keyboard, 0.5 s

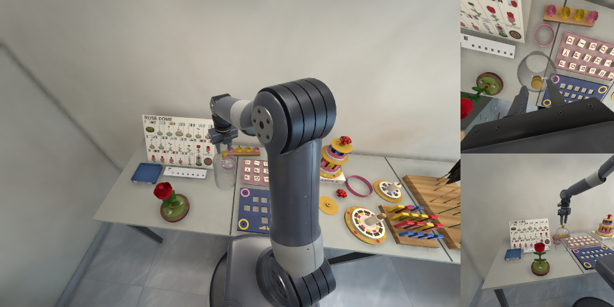R -27 537 470, 0 100 0, 92 0 40, 40. Base. Head 6 50. Camera 824, 0 77 64, 100 0 0

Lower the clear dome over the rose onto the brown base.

> a1 f27
